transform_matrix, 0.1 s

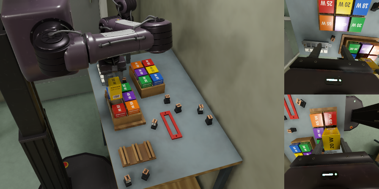R 272 56 1025, 1 0 -100, -100 -2 -1, 55. L 378 249 1003, 0 0 -100, 2 -100 0, 67. Base. Camera 120 -866 1867, 21 68 -71, 96 -29 1
right matrix: 0.025 -1.000 0.007 0.272 -1.000 -0.025 -0.005 0.056 0.005 -0.007 -1.000 1.025; gripper: 0.055
left matrix: 1.000 0.020 -0.001 0.378 0.020 -1.000 0.000 0.249 -0.001 0.000 -1.000 1.003; gripper: 0.067
base: 0.000 0.000 0.000

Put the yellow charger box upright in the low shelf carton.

right matrix: 0.018 -1.000 0.000 0.272 -1.000 -0.018 -0.002 0.055 0.002 0.000 -1.000 1.022; gripper: 0.053
left matrix: 1.000 0.019 -0.001 0.378 0.019 -1.000 0.001 0.249 -0.001 -0.001 -1.000 1.003
